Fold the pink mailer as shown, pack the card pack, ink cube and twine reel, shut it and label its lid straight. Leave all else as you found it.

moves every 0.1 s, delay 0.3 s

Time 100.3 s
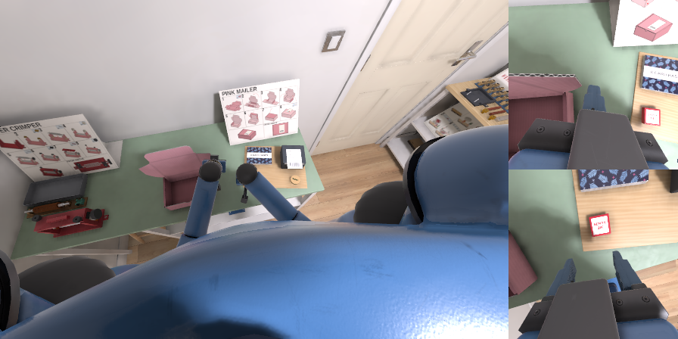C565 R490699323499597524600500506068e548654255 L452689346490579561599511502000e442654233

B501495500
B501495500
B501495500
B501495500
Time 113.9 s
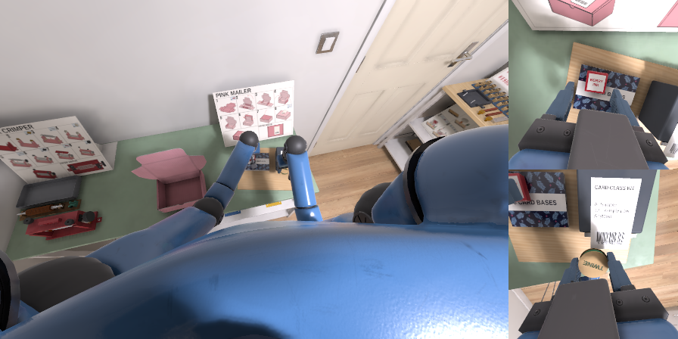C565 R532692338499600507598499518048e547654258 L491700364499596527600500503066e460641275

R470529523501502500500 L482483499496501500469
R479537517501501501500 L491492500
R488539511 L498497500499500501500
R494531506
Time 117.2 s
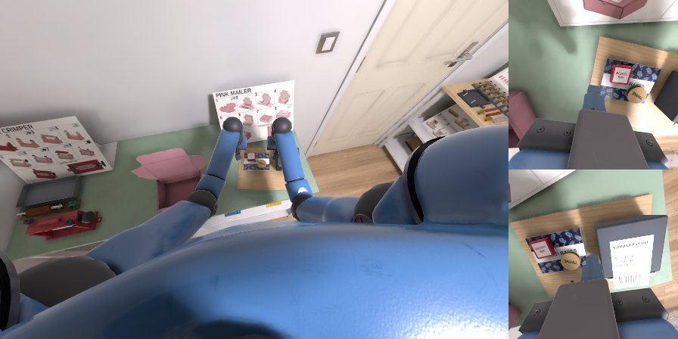C565 R524696362500600508600500499000e542650280 L478696362500600508600500499000e456639280

R500530499 L500531500
R500524500 L500523500
R500518500 L500517500
R500511500 L500512500
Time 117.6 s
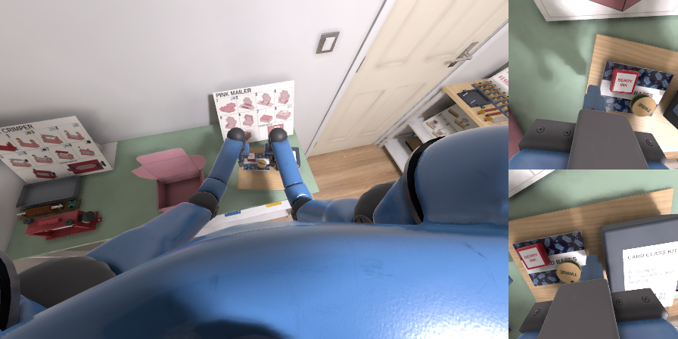C565 R522710362501599512600500499000e542651277 L479710362500599512600500499000e457639279

R500507499 L500508500
R498504500 L501504499
R497502500 L503501499
R496501500 L505501500
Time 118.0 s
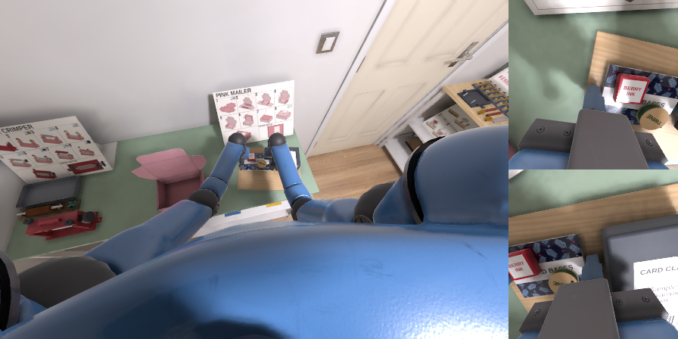C565 R522717362500599512600500499000e542651277 L479717362500599512600500499000e457638281

R495500499 L505500500
R494500499 L505500500
R495500500 L504499500
R495500500 L505499500
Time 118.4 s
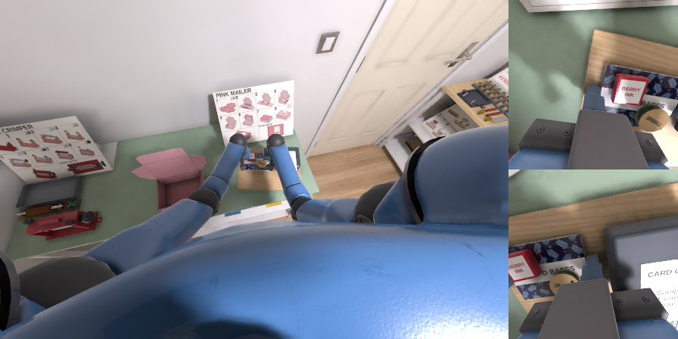C565 R521718362501599512600500499000e541651278 L481718362500599512600500499000e458637282

R495499500
hold
hold
R496492500 L505492500
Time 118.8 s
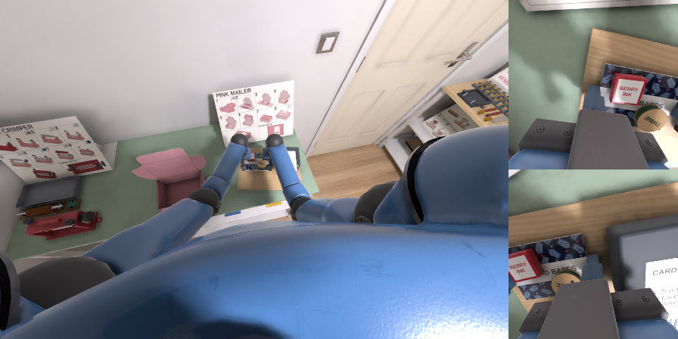C565 R520718362501599512600499499000e541651278 L481718362499599512600501499000e458637282

R495484500 L505483500
R493471497 L502471497
R490462491 L499462491
R483462482500498502500 L492462480500499498500
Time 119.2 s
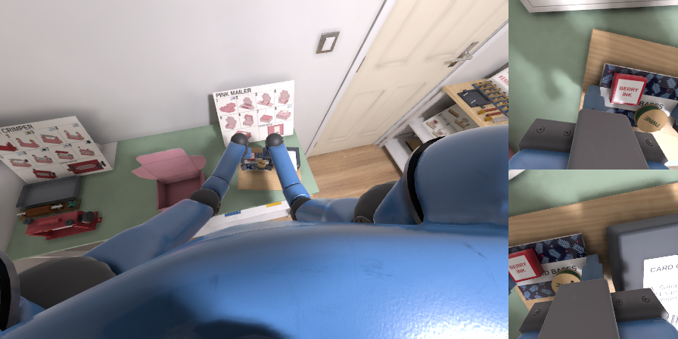C565 R520716361502599512600498499000e541651278 L481716362499599512600501499000e458637281

R476469474500496502500 L485469470500497498500
R471477468500495502500 L480478462500496499500
R468484465500495502500 L477484460500496499500
R465488466500495502500 L474488460500496498500
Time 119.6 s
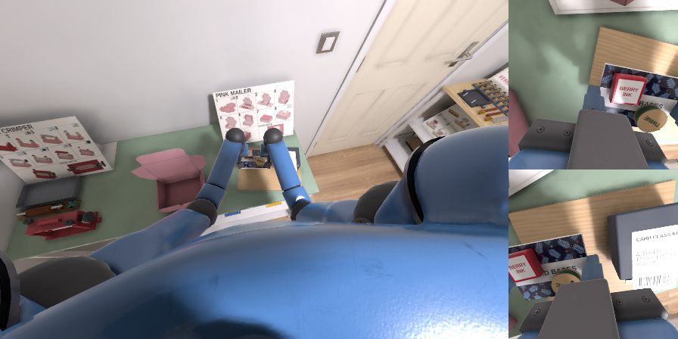C565 R516701356501599512600499500000e541652274 L477701356499599512600501501000e455642274

R462489468499495502500 L472490462500496498500
R458491472499495502500 L468492466499496499500
R455493475500495502500 L465493471499496499500
R452494479500495502500 L462495474500495498500
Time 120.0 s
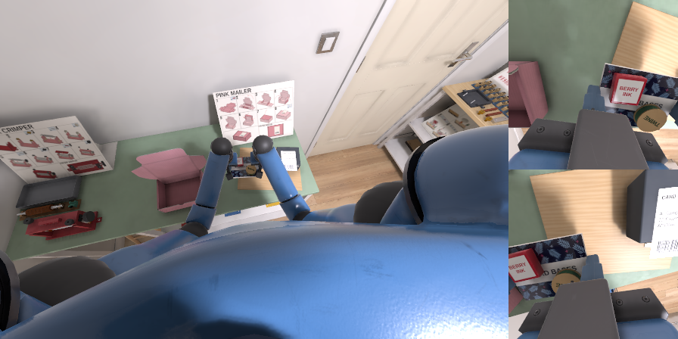C565 R504695342500599513600499507000e541653267 L465695339498599513600501508000e449650257

R450495483500495502500 L459496478500496498500
R448496487500495502500 L457497482500496499500
R447498489500494502500 L457499484500496499500
R447498490499494503500 L457499485500496499500
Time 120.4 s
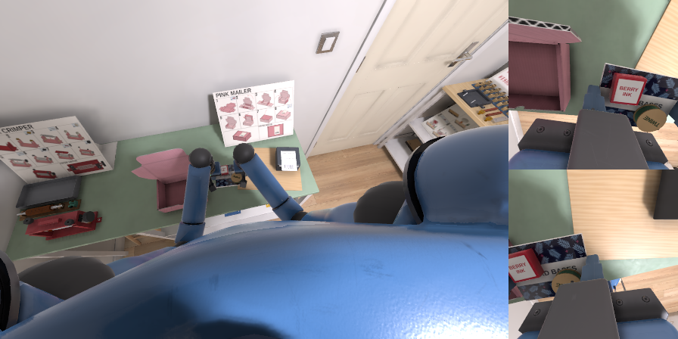C565 R486693332500599512599498514000e538653266 L447692326498599512599501515000e443653243

R447498491499495503500 L457499486500495499500
R446498491500495502500 L456499487500495499500
R446498490500495502500 L456500487500496499500
R446497489 L456500487
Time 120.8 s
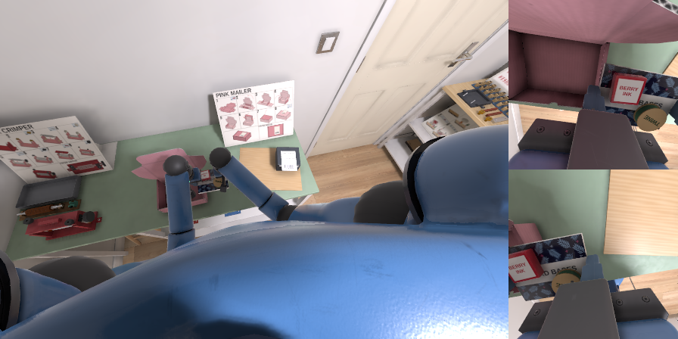C565 R465692327499599512598498521000e529651271 L427692319497599512598501521000e442654236

R447497487 L456500488
R448497487 L457499489
R452497489 L460499491
R463497491 L471500493
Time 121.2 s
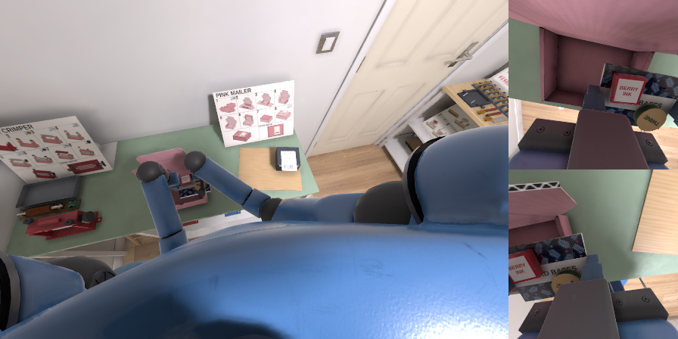C565 R444692323500599512597497525000e515645276 L407692313496599512597500526000e441654236

R475497494 L483500496
R486497496 L494499498
R493498498
hold
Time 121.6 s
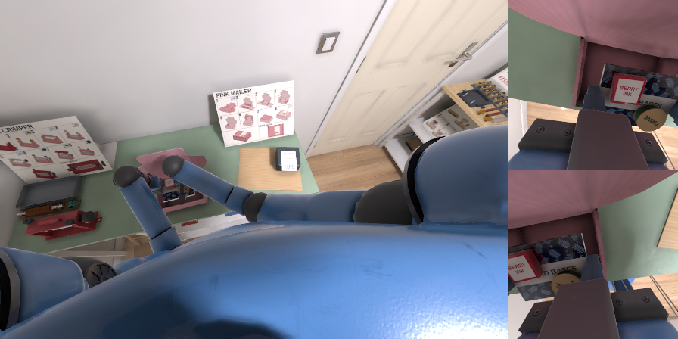C565 R428692319499599512597498525000e502638278 L391692309496599512597500526000e438653239

R495497499
hold
R495497500 L504500501
R494498503500499502500 L503501505
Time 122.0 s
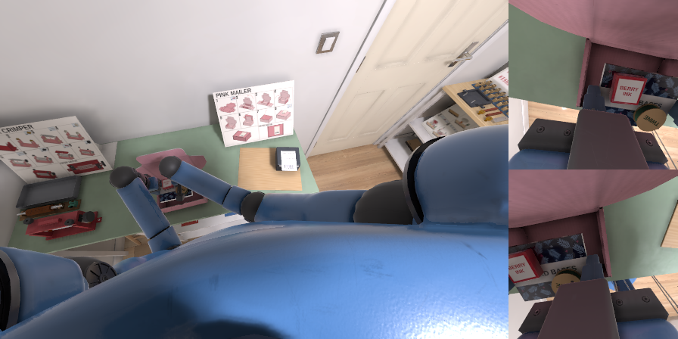C565 R426692319499599512597498525000e499637278 L389692309496599512597501526000e436653239

R494500507 L503503508
R494507509 L503509510
R494514509500499502500 L503516510500499499500
R494517506 L503519507
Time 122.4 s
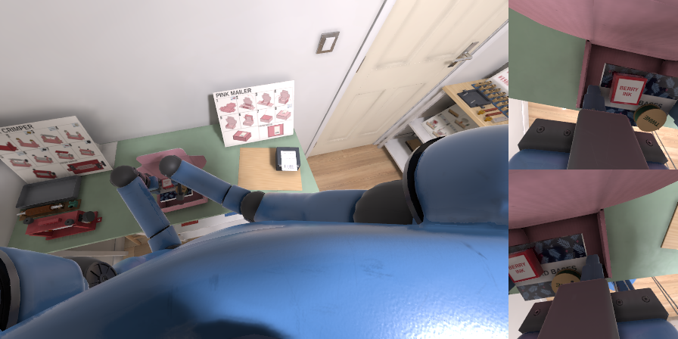C565 R426693320499599512597498525000e499637278 L389692310496599512597501526000e436653240

R494517502500499502500 L504520503
R495519499 L504522500
R495522498 L505524499
R496523498 L505525500
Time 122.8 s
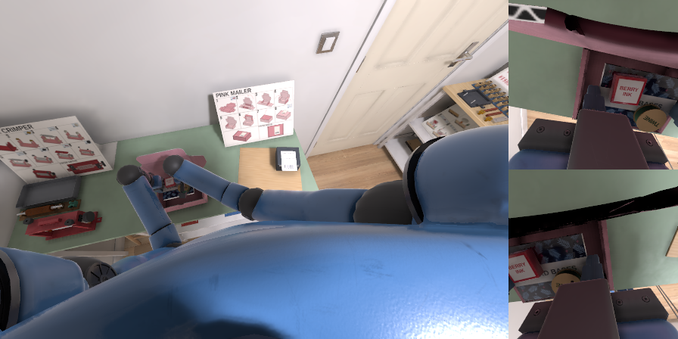C565 R426700324499599512597498526000e498635280 L388699313495599511596502527000e435653241

R495522499 L504525501
R494519500 L504522501
R494516500 L504519501
R495511499 L504514500
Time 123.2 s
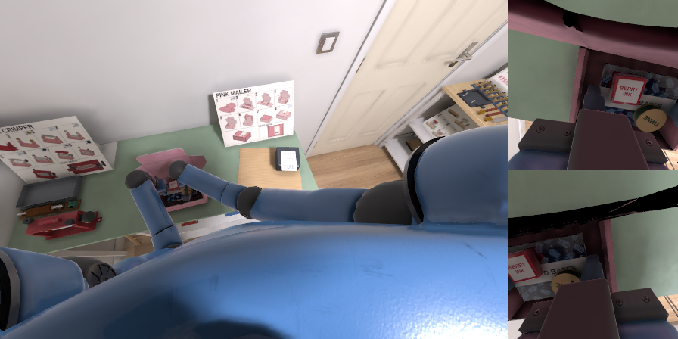C565 R426710324499599512596498526000e496634281 L388710313495599511596502527000e436653241

R495506499 L504509500
R495503499 L503505500
R496501499 L503503500
R498499500 L501501500
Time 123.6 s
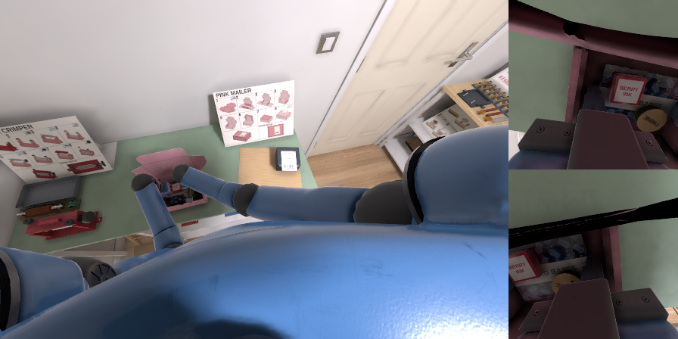C565 R426717324499599511596498526000e494631283 L388717313495599511596502527000e436653241

R500498501 L499500499
R502498501 L498499499
R503498500 L498498499
L498498500
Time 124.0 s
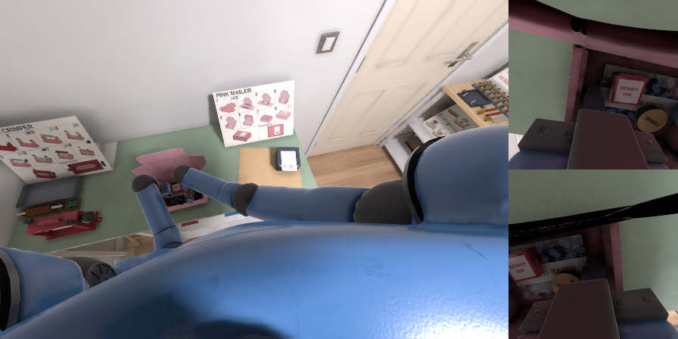C565 R426718324498599512596499527000e493631283 L388718313496599512596501527000e436653241

L499499500
hold
hold
R500493500 L500493500
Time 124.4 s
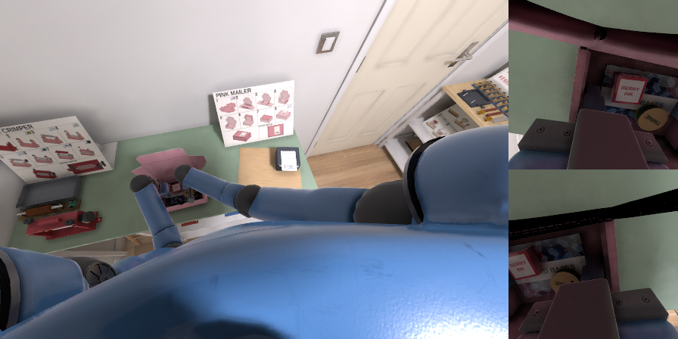C565 R426718324497599512596500527000e495633282 L387718313496599512596500527000e435653241

R500484500 L501484500
R499473500 L502473500
R498464499 L503464500
R498460499 L502460500
R500461499 L503461501
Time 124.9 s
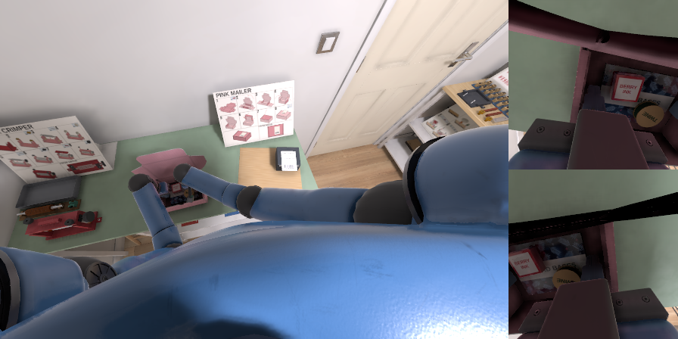C565 R427715324497599512596500527000e497634281 L387714313497599512596500527000e436653241

R507467499 L512467504
R517474500500499500500 L524473507500500499500
R531477508501495501500 L536471513504501498500
R542479517503490503500 L545465520508501496500
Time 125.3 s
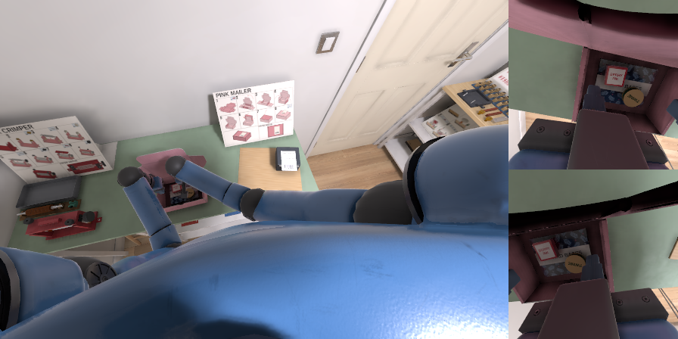C565 R426698324496599512596500527000e499636280 L388698313496599512596500527000e435653242

R546483521505482506500 L549462525512502493500
R545487523507475509500 L550461528514503491500
R543490525508472510500 L550462530514504490500
R542491525508472509534 L550463532512505489500
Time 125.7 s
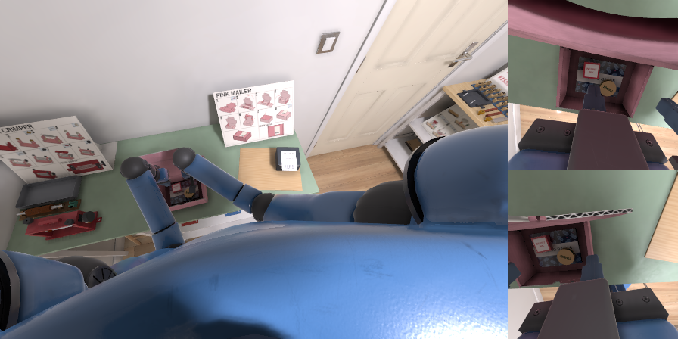C565 R438687327493599514594502534000e510643278 L403684319499598518596496526000e438653241

R542492526508472509500 L549464533509505487500
R542492526508472510500 L549465535506505486500
R542493526508472510500 L549467536503505486500
R542494526509471510500 L550468537501505486500
